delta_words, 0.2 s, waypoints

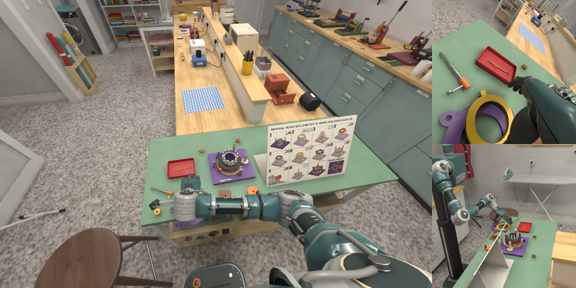R -118 673 274, -2 100 3, -9 -3 100, 96, tips 15 -25 116, 21 118 116, 3 120 117, -13 120 113, -28 116 93. Base. Head -10 50. Camera 731, 0 77 64, 100 0 0

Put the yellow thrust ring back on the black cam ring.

R down 14 cw 1t500500500m500501499r500500500l500500500 B500500500 E500500
